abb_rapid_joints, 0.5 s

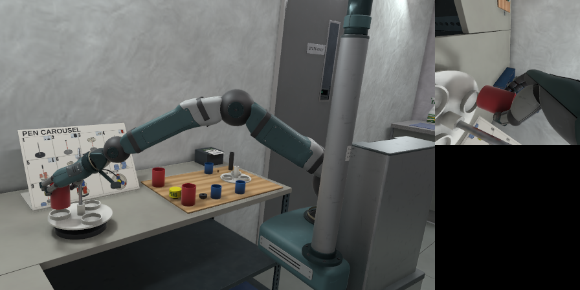R joints -52 50 70 1 -63, 572 610 153, 76 9 -65, -12 99 -1, 50, tips 16 15 124, 21 80 125, 4 81 125. Torso joints 622. Camera -502 788 564, 80 -55 -24, -55 -83 7
MoveAbsJ [-51.6,50.1,69.7,1.4,-63.4], vmax, fine, tool0;
g_MoveTo 50.3;
Set_thumb [15.5,15.3,124.3];
Set_index [21.2,80.4,125.0];
Set_middle [4.1,80.8,125.4];
Set_torso [622.0];

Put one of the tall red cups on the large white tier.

MoveAbsJ [-50.8,54.4,66.4,0.1,-63.3], vmax, fine, tool0;
g_MoveTo 35.7;
Set_thumb [16.2,25.1,123.1];
Set_index [21.1,74.5,124.5];
Set_middle [4.1,76.5,124.8];
